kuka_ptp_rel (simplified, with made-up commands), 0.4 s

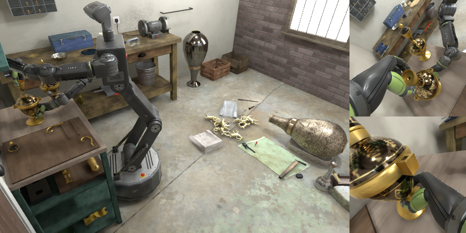R joints 33 11 -65 75 -35 -52 155, 600 14 842, 65 61 -45, 68 -73 0, 34, tips 15 19 124, 23 68 125, 6 69 125, -10 43 56, -22 42 51. L joints 88 6 -63 38 100 -89 -63, 596 17 1099, 0 0 -100, 9 100 0, 50, tips 15 -13 125, 22 -77 126, 4 -79 126, -12 -71 122, -28 -88 109. Torso joints 473. Base. Camera -20 1547 1785, -19 -79 -58, -97 24 0

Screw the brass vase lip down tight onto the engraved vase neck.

R: PTP_REL {A1 0.08, A2 0.11, A3 0.05, A4 0.34, A5 0.31, A6 -0.17, A7 -0.30}
R: GRIP(18.9)
R: SET_thumb({thumb_x -2.4, thumb_y -0.5, thumb_z -0.3})
L: PTP_REL {A1 -1.22, A2 11.17, A3 -6.66, A4 25.56, A5 -9.01, A6 16.57, A7 41.26}
L: GRIP(71.9)
L: SET_thumb({thumb_x -0.3, thumb_y 10.3, thumb_z 0.2})
L: SET_index({index_x 0.0, index_y -10.8, index_z 0.2})
L: SET_middle({middle_x -0.1, middle_y -9.8, middle_z 0.2})
L: SET_ring({ring_x 0.0, ring_y -16.7, ring_z 0.0})
L: SET_little({little_x 0.0, little_y -7.1, little_z -3.0})
SET_torso({t1 -1.9})
